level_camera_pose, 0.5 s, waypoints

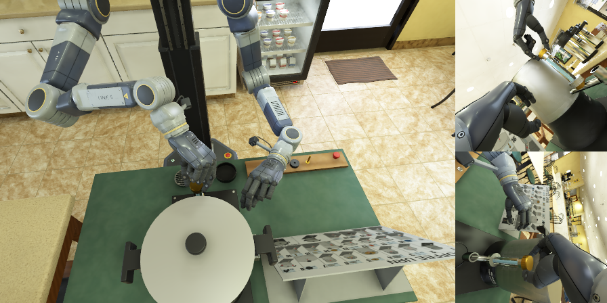R -85 523 281, -17 87 -47, 94 0 -33, 17, tips 14 25 124, 15 68 125, 6 45 63, -10 42 57, -22 42 51. L 53 620 270, -32 61 -73, 44 77 45, 35, tips 15 -21 124, 24 -71 126, 7 -72 125, -10 -40 66, -21 -39 60. Base. Camera 807, -1 81 59, 100 2 0
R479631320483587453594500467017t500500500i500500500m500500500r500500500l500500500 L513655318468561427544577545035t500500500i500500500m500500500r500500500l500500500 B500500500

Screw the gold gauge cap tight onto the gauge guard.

R480630320463587466566499425002t503511498i501489498r500501499l501499501 L514655318468561427544578545036r500500499l500500499
